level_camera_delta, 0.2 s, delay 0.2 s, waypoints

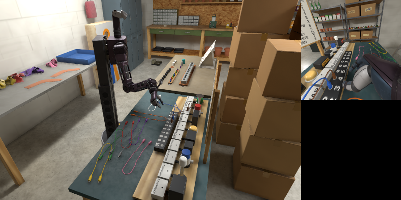R 66 698 1131, 62 69 -36, -49 -1 -87, 18, tips 13 18 104, 13 61 106, 6 37 62, -8 33 56, -18 32 50. Base. Camera 838, -1 50 87, 100 2 0

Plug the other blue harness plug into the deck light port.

R501500502500500500499t500500500i500500500m500500500r500500500l500500500 B489486521
